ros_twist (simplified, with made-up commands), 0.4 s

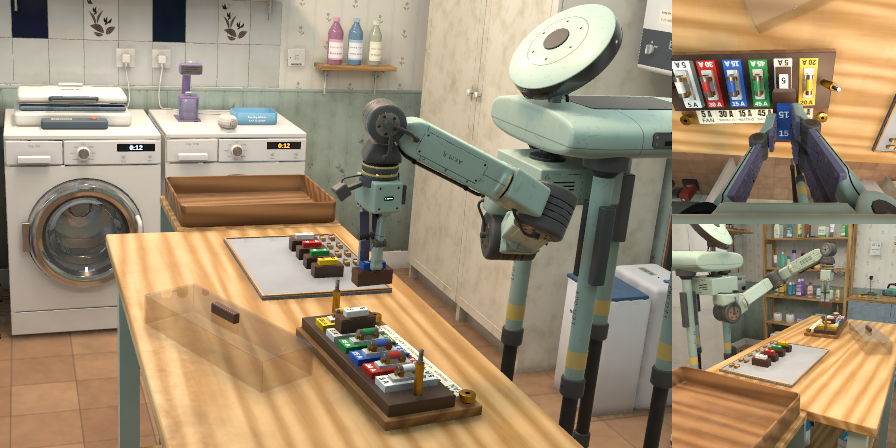R 656 291 190, 0 -1 -100, 9 -100 1, 15. Base. Camera 1213 1740 708, -30 -91 -28, -95 30 6

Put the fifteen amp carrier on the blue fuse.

twist: {linear: {x: 0.026, y: 0.198, z: -0.063}, angular: {x: 0.00, y: -0.01, z: 0.06}}
gripper: {position: 0.008}
cmd_vel: {linear: {x: 0.000, y: 0.000}, angular: {z: 0.000}}
